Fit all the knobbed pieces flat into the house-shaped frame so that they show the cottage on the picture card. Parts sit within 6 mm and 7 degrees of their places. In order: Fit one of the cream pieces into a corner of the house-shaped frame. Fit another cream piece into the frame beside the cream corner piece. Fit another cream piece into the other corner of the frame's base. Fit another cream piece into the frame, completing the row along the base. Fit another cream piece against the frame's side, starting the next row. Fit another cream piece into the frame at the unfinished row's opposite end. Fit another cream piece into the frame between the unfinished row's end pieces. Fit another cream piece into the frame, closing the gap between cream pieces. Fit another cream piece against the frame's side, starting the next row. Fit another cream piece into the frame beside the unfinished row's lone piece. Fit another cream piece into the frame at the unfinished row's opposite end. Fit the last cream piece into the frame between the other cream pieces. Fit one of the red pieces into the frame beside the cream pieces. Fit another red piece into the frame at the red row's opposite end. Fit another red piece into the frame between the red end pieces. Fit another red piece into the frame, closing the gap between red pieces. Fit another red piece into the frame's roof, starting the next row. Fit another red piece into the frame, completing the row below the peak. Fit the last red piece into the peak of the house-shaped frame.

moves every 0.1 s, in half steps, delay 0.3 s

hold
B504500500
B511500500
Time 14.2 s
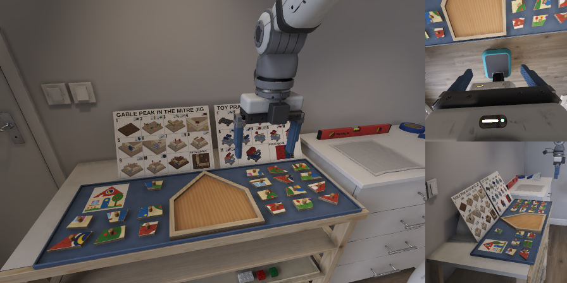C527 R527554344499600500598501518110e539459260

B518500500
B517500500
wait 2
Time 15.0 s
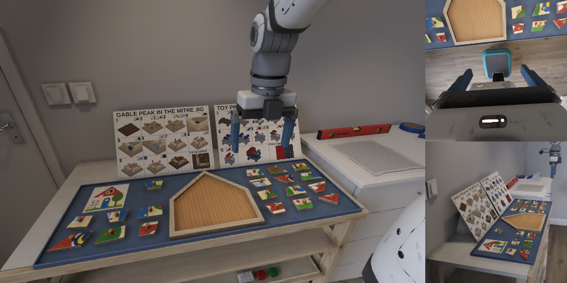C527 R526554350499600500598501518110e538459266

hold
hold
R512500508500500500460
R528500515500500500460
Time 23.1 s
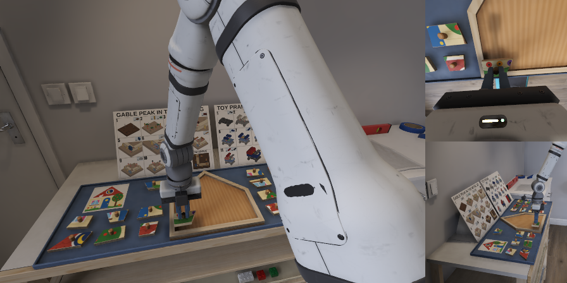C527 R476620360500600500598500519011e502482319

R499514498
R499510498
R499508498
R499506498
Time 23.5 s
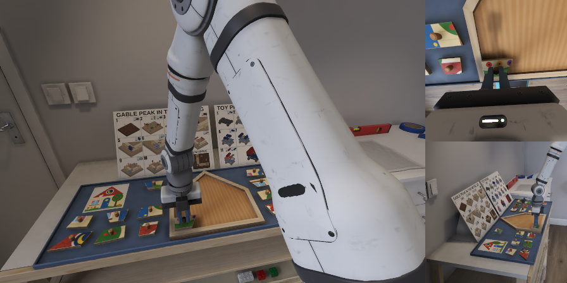C527 R476624360500600500598500519011e500485322

hold
hold
R499504498499500498514
R500504500499500498510
hold
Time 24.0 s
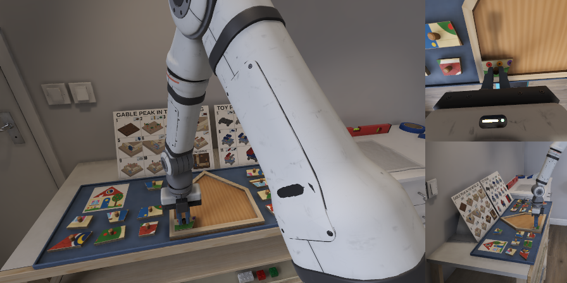C527 R476626360500600500598500519011e499485323

hold
R500490500501500502509
R500478500
R516468507
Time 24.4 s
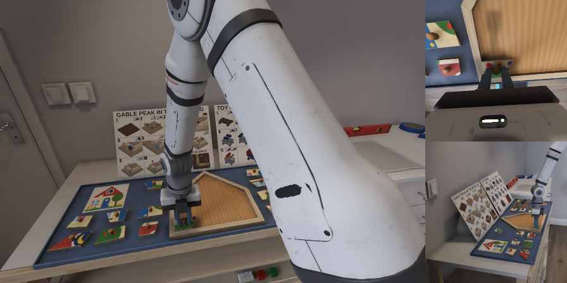C527 R476626360501600500598499519021e499486323

R542462518
R570468534
R591482545
R603496553
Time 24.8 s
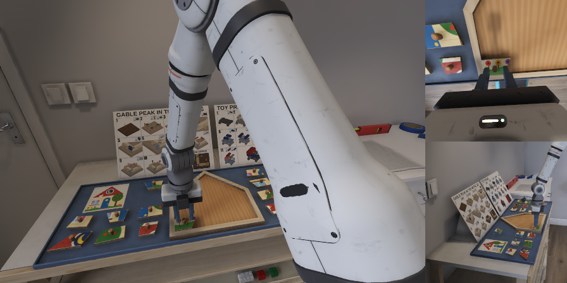C527 R478622361500600500598500519030e501484322

R608500554499500498500
R610500553
R610500553
R608500554
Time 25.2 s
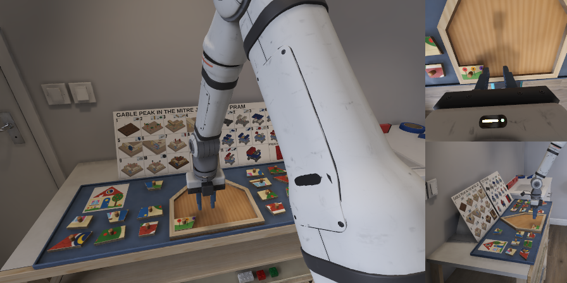C527 R496618370499600500598501519030e512481324

R608500554
R608500554
R610500553
R608500554
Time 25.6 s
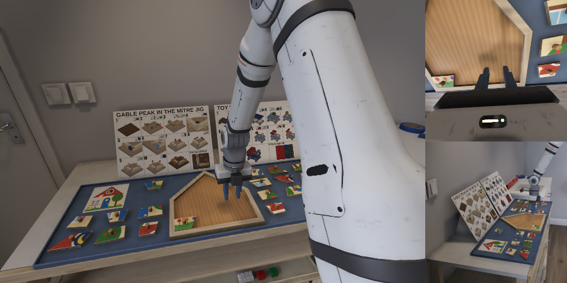C527 R518618380499600500598501519030e524482330

R608500554
R608500554
R608500554
R608500554
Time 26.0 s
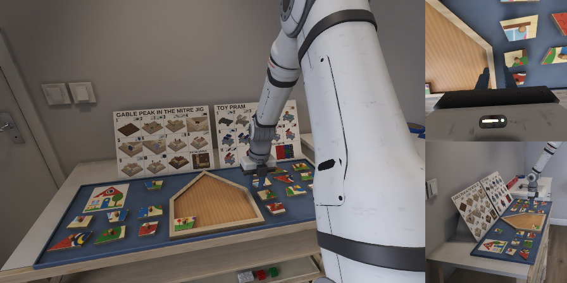C527 R542618392499600500598501519030e540486336

R608500554
R608500554
R610502553
R608500554
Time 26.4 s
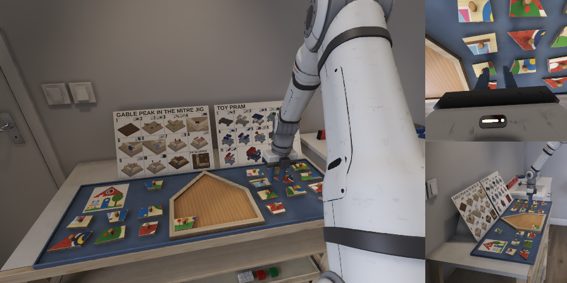C527 R561618401499600500598501519030e548491339

R608500554499502498500
R603502551
R597506547
R578510538
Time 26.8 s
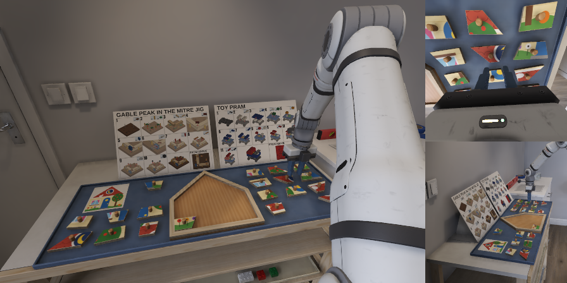C527 R583618412499600500598501519030e560499344

R550512523
R522512511
R508508503
hold
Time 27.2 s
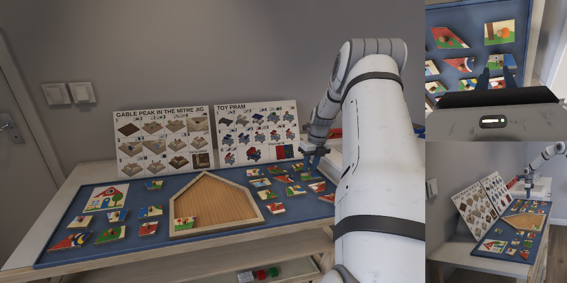C527 R601620420500600499598501518030e570510348

R501500502
hold
hold
hold
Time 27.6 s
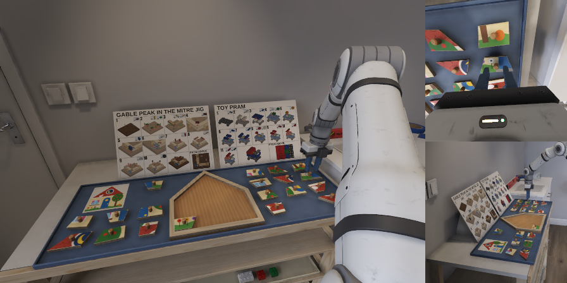C527 R603621421500600500598500518030e571514349

R500510500
R500520500
R500528500
R498526501500500500470
R497518499
